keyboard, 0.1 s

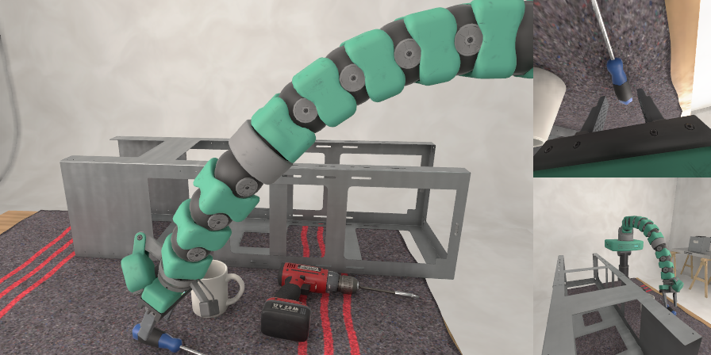R -207 481 623, -41 89 19, -40 1 -92, 51. Camera 1257, 0 30 95, 100 0 0

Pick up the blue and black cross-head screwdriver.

> a4 f7 w1 x4
